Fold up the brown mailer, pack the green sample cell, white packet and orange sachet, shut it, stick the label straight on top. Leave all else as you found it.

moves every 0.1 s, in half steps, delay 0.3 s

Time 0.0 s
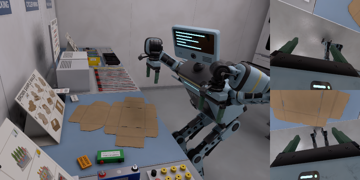C523 R533604535500600500466500594110e540572609 L590609441499600499466500594110e665575436

hold
R500496500 L500496500
R500488500e495502496 L500488500e503486503
R503478500e494498495 L502478501e503474505
R502470501e497488495 L502470501e503462505
R502462501e499480494 L500462500e503454505
R500452500e504472493 L500452500e504448508
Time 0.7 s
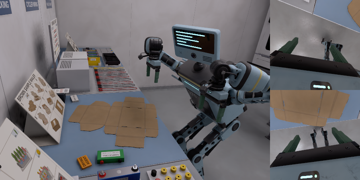C523 R533602535500600500466500594110e540572608 L591607441499600499466500594110e665573437

R500448500e505468491 L500448500e502448510
R500450500e505468494 L500450500e504450508
R500452500499500502500e507464495 L500452500499500502500e502452507
R500460500e505466497 L500460500e503456505
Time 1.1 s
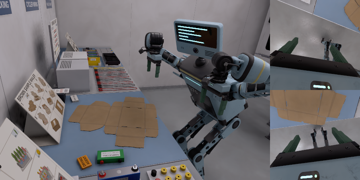C523 R534593536500600500466500594110e540567607 L591597441499600499466500594110e666564438

R500464500e505468497 L500464500e502458504
R500460500e507466495 L500460500e502458504
R500460500e507466495 L500458500e502458504
R502460501e505466497 L500460500e502456504
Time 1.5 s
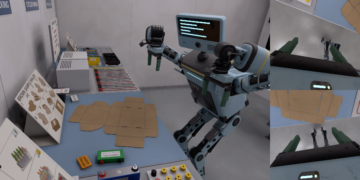C523 R534583536499600499466500594110e541560606 L591587441499600499466501594110e666553440

R502462501e505464497 L500462500e502456504
R500458500e508462496 L502458501e503454505
R500458500e508462496 L502460501e503454505
R500456500500500503500e508460496 L500458500e503454505
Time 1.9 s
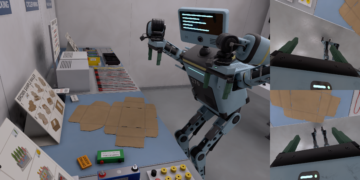C523 R534574536499600499466500594110e542553605 L591579441499600499466501594110e666544441

R500460500e508460499 L500460500e503454505
R501460498500500500500e508460499 L500458500e505452507
R500460500e511460499 L502460501e506452505
R502458501e513456500 L502458501e505450507
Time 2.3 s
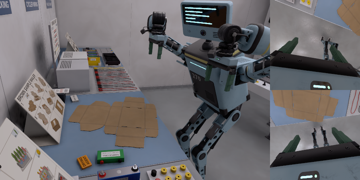C523 R534565536498600500466500594110e544544605 L591569441498600499466501594110e667534442

R502458501e514458499 L500458500e505450507
R500460500e515458497 L500458500e504448508
R500462500e517458498 L500460500e505448509
R498466499e520462498 L500466500e504450508
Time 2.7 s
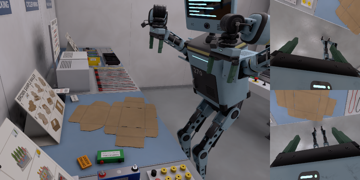C523 R534556536498600500466500594110e546535605 L591560441498600499466501594110e668523444

R498474499e521466497 L498474499e501452508
R497486497501500498500e518474497 L497484497e499460507
R496500499e509492495 L496498499501500498500e495480503
R496506499501500498500 L496506499
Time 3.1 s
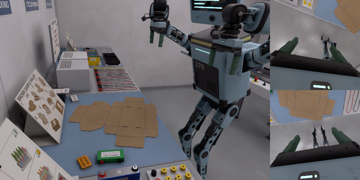C523 R534548536499600499466500594110e550526604 L591552441498600499466501594110e668512445

R497502500
hold
hold
hold
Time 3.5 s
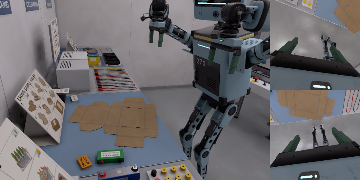C523 R533548535500600501466500594110e552524603 L590552441500600499466500594110e667507446

E494509
E476532
E453564
E435588
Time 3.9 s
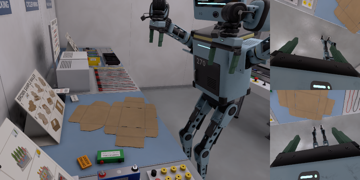C523 R533547535500600500466500594110e552524603 L590552441499600499466500594110e667507446

E431594
E444577
hold
hold
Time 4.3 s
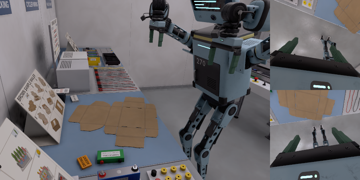C523 R533547535500600500466500594110e552524603 L590552441499600499466500594110e667507446

hold
hold
hold
hold
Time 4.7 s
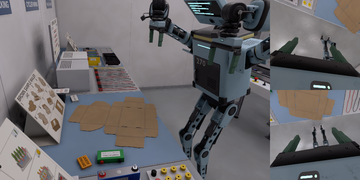C523 R533547535500600500466500594110e552524603 L590552441499600499466500594110e667507446

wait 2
B503503497
B506508493
B510513488
B513518484
L499502496 B517522480
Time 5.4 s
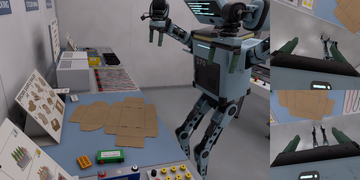C523 R533547536500600500466500594110e552524603 L590551441499600499467501594110e667507446

B520525477
B522528475
B524531472
B526533470
